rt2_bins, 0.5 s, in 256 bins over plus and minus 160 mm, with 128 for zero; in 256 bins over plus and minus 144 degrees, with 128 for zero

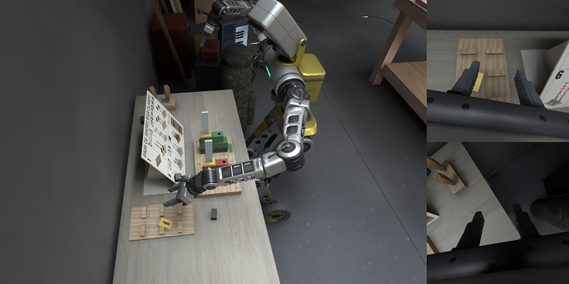R 385 -358 332, 40 -15 -91, -34 -94 0, 49. L 585 479 136, 77 -12 -63, -22 -97 -8, 59. Base. Camera 464 1091 1102, -6 -67 -74, -100 9 -1

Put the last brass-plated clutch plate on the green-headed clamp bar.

0 128 128 128 128 128 128 142 136 166 79 128 123 123 119 128 128 128
